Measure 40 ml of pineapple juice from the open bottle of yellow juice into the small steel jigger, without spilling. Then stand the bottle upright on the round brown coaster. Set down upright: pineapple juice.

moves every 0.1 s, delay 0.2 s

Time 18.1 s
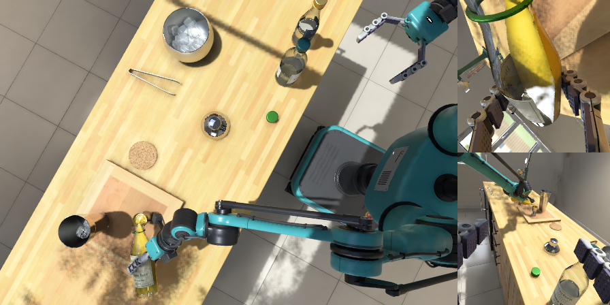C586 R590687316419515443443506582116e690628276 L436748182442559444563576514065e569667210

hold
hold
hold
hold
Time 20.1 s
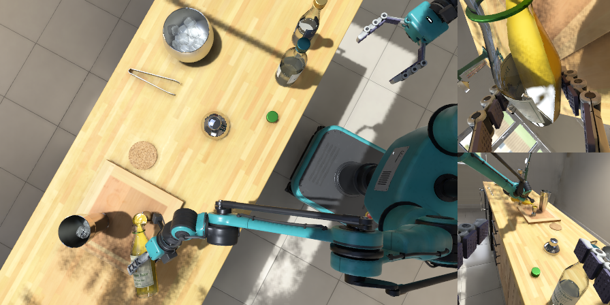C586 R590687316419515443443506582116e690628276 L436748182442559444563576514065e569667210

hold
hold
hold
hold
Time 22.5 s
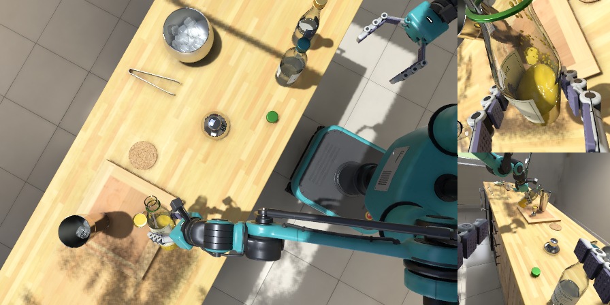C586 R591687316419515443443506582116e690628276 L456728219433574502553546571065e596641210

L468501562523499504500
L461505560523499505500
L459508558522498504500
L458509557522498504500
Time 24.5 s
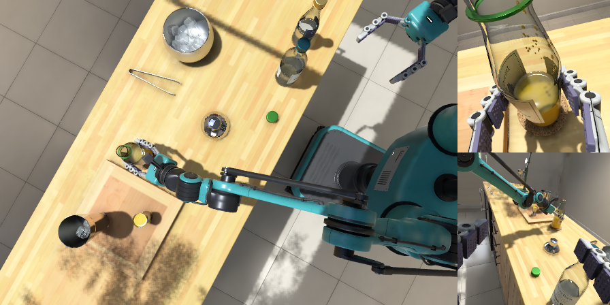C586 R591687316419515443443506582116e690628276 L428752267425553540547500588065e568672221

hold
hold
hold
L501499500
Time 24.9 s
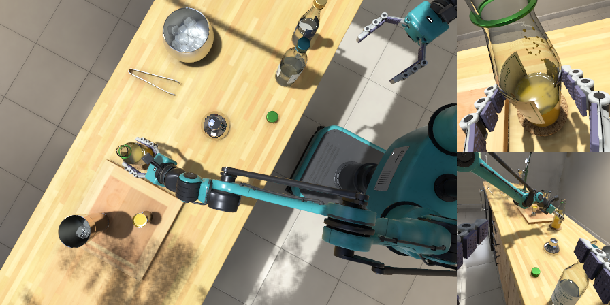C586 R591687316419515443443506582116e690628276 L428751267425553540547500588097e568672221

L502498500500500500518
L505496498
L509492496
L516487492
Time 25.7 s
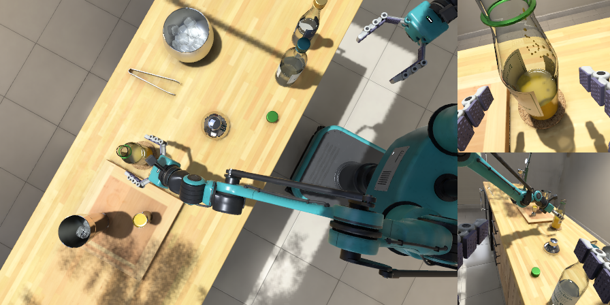C586 R591687316419515443443506582116e690628276 L433748264425553540547500588116e572665219

L528465486
L521471490
L514478493
L508487497
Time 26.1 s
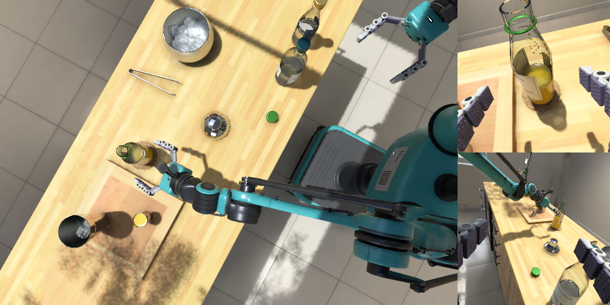C586 R591687316419515443443506582116e690628276 L442737259425553540547500588116e581654216

hold
L502496500
hold
hold
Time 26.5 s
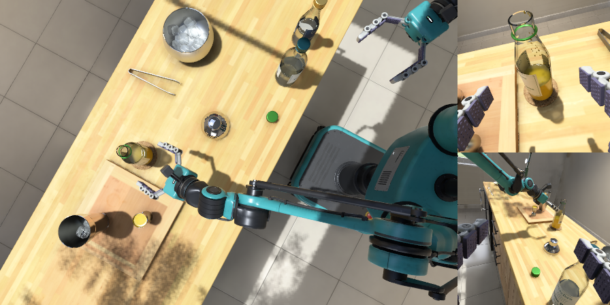C586 R591687316419515443443506582116e690628276 L445733258425553540547500588116e583651216

hold
hold
hold
hold
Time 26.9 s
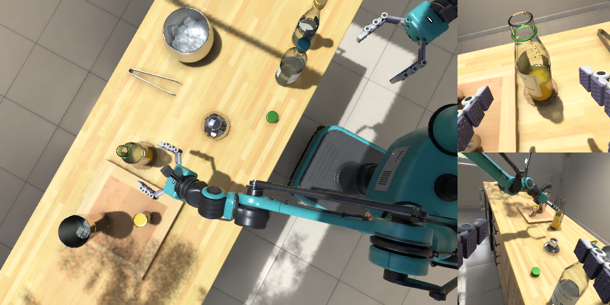C586 R591687316419515443443506582116e690628276 L445733258425553540547500588116e583651216

hold
hold
hold
hold
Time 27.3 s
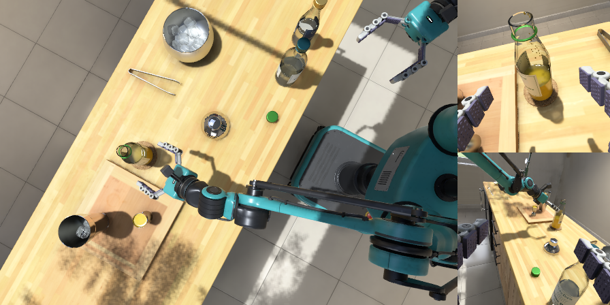C586 R591687316419515443443506582116e690628276 L445733258425553540547500588116e583651216

hold
hold
hold
hold
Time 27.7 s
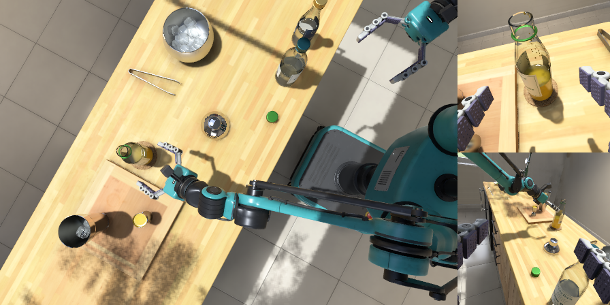C586 R591687316419515443443506582116e690628276 L445733258425553540547500588116e583651216

hold
hold
hold
hold
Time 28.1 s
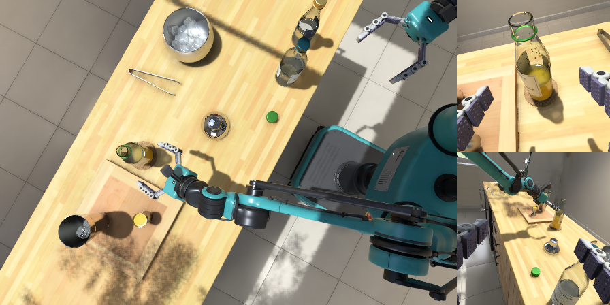C586 R591687316419515443443506582116e690628276 L445733258425553540547500588116e583651216

done
